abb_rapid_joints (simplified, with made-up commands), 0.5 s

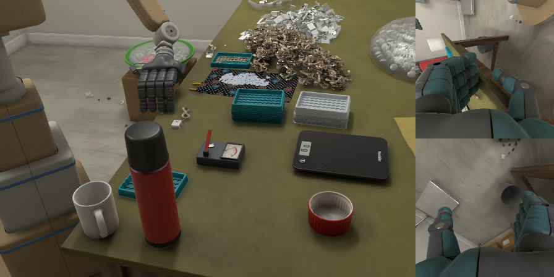R joints 51 12 45 14 -94 -85, 662 -242 872, 0 0 -100, 0 100 0, 156, tips 0 -96 181, 43 93 184, 14 93 184, -14 93 184, -43 93 184. L joints -48 38 84 137 -45 -131, 133 418 734, 68 -46 -57, -45 36 -82, 35, tips 0 32 180, 43 -28 184, 14 -28 184, -14 -28 184, -43 -28 184. Torso joints 593. Camera 1270 36 1413, -75 35 -56, 47 88 -7
T_ROB_R: MoveAbsJ [51.4,11.9,44.6,13.8,-94.4,-84.6], v10, fine, tool0;
T_ROB_R: g_MoveTo 156.4;
T_ROB_R: Set_thumb [0.0,-95.8,180.6];
T_ROB_R: Set_index [42.7,92.9,183.7];
T_ROB_R: Set_middle [14.2,92.9,183.7];
T_ROB_R: Set_ring [-14.2,92.9,183.7];
T_ROB_R: Set_little [-42.7,92.9,183.7];
T_ROB_L: MoveAbsJ [-48.0,38.3,84.2,136.9,-44.6,-130.6], v10, fine, tool0;
T_ROB_L: g_MoveTo 34.5;
T_ROB_L: Set_thumb [0.0,31.9,180.3];
T_ROB_L: Set_index [42.7,-28.5,183.5];
T_ROB_L: Set_middle [14.2,-28.5,183.5];
T_ROB_L: Set_ring [-14.2,-28.5,183.5];
T_ROB_L: Set_little [-42.7,-28.5,183.5];
Set_torso [592.6];

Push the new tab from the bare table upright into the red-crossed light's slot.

T_ROB_L: MoveAbsJ [-50.3,36.7,86.2,140.8,-42.4,-133.2], v40, fine, tool0;
T_ROB_L: g_MoveTo 33.5;
T_ROB_L: Set_thumb [0.0,31.7,180.6];
T_ROB_L: Set_index [42.7,-28.0,183.3];
T_ROB_L: Set_middle [14.2,-28.7,183.1];
T_ROB_L: Set_ring [-14.2,-28.9,183.5];
T_ROB_L: Set_little [-42.7,-28.0,183.3];
